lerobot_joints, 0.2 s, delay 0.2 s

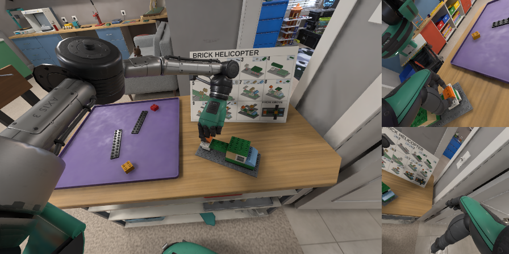R joints 76 79 -13 129 -89 107 -137, 389 -303 357, 0 0 -100, 100 -1 0, 96, tips 15 -12 123, 21 106 124, 4 106 125, -13 107 122, -28 104 102. L joints 112 21 -114 70 128 -103 -142, 496 125 79, 0 1 -100, 99 -10 0, 13, tips 15 -28 124, 15 -68 125, 7 -45 62, -10 -43 56, -22 -41 51. Torso joints 167. Base. Camera 178 32 460, 63 30 -71, 36 -93 -8
{"right_j1.pos": 76.2, "right_j2.pos": 79.3, "right_j3.pos": -12.9, "right_j4.pos": 128.6, "right_j5.pos": -89.1, "right_j6.pos": 106.9, "right_j7.pos": -137.0, "right_grip.pos": 100, "right_thumb_x.pos": 15.0, "right_thumb_y.pos": -12.0, "right_thumb_z.pos": 123.1, "right_index_x.pos": 21.1, "right_index_y.pos": 105.7, "right_index_z.pos": 124.2, "right_middle_x.pos": 4.0, "right_middle_y.pos": 106.3, "right_middle_z.pos": 125.3, "right_ring_x.pos": -12.5, "right_ring_y.pos": 106.7, "right_ring_z.pos": 121.6, "right_little_x.pos": -28.2, "right_little_y.pos": 104.4, "right_little_z.pos": 102.2, "left_j1.pos": 112.0, "left_j2.pos": 21.1, "left_j3.pos": -114.5, "left_j4.pos": 70.1, "left_j5.pos": 128.2, "left_j6.pos": -103.1, "left_j7.pos": -141.6, "left_grip.pos": 14, "left_thumb_x.pos": 15.0, "left_thumb_y.pos": -28.3, "left_thumb_z.pos": 123.7, "left_index_x.pos": 14.7, "left_index_y.pos": -67.9, "left_index_z.pos": 124.7, "left_middle_x.pos": 6.5, "left_middle_y.pos": -45.1, "left_middle_z.pos": 62.3, "left_ring_x.pos": -9.8, "left_ring_y.pos": -42.6, "left_ring_z.pos": 55.6, "left_little_x.pos": -21.9, "left_little_y.pos": -41.3, "left_little_z.pos": 50.8, "t1.pos": 167.2, "forward.pos": 0.0, "left.pos": 0.0, "turn_left.pos": 0.0}

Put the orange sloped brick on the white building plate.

{"right_j1.pos": 76.9, "right_j2.pos": 78.5, "right_j3.pos": -13.5, "right_j4.pos": 128.2, "right_j5.pos": -89.6, "right_j6.pos": 107.5, "right_j7.pos": -137.1, "right_grip.pos": 100, "right_thumb_x.pos": 14.9, "right_thumb_y.pos": -12.0, "right_thumb_z.pos": 123.1, "right_index_x.pos": 21.1, "right_index_y.pos": 105.6, "right_index_z.pos": 124.3, "right_middle_x.pos": 3.9, "right_middle_y.pos": 106.3, "right_middle_z.pos": 125.3, "right_ring_x.pos": -12.6, "right_ring_y.pos": 106.7, "right_ring_z.pos": 121.6, "right_little_x.pos": -28.2, "right_little_y.pos": 104.3, "right_little_z.pos": 102.2, "left_j1.pos": 111.0, "left_j2.pos": 20.8, "left_j3.pos": -114.6, "left_j4.pos": 69.6, "left_j5.pos": 127.6, "left_j6.pos": -102.5, "left_j7.pos": -142.0, "left_grip.pos": 0, "left_thumb_x.pos": 17.1, "left_thumb_y.pos": -47.0, "left_thumb_z.pos": 118.6, "left_index_x.pos": 17.8, "left_index_y.pos": -49.4, "left_index_z.pos": 119.4, "left_middle_x.pos": 6.6, "left_middle_y.pos": -45.1, "left_middle_z.pos": 62.2, "left_ring_x.pos": -10.0, "left_ring_y.pos": -42.4, "left_ring_z.pos": 55.6, "left_little_x.pos": -21.5, "left_little_y.pos": -41.3, "left_little_z.pos": 50.8, "t1.pos": 166.3, "forward.pos": 0.0, "left.pos": -0.1, "turn_left.pos": 0.0}
